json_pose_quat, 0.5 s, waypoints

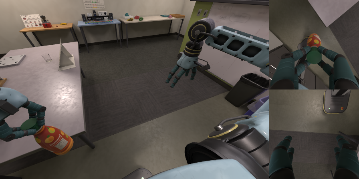R 373 -414 1115, 0 0 -100, 0 100 0, 112, tips 19 -66 131, 19 66 131, -19 66 131, -19 -66 131. L 375 186 1147, -1 0 -100, 74 -67 -1, 16, tips 19 16 130, 19 -16 130, -19 -13 129, -19 12 130. Base. Camera 127 -36 1425, 64 -31 -71, -43 -90 0
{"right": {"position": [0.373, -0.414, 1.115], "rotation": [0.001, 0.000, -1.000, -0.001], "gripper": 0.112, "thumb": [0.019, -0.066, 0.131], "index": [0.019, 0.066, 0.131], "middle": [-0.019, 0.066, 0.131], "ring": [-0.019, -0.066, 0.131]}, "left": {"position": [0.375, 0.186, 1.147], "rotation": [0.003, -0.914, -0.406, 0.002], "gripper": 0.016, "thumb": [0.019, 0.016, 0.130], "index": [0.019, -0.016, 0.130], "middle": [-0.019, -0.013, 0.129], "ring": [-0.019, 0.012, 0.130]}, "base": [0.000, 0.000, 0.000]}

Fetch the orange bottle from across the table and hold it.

{"right": {"position": [0.374, -0.414, 1.115]}, "left": {"position": [0.376, 0.186, 1.149], "rotation": [-0.001, -0.914, -0.406, -0.001], "gripper": 0.000, "thumb": [0.017, -0.009, 0.117], "index": [0.022, 0.021, 0.103], "middle": [-0.014, 0.014, 0.114], "ring": [-0.015, -0.016, 0.114]}, "base": [-0.027, 0.012, -0.022]}
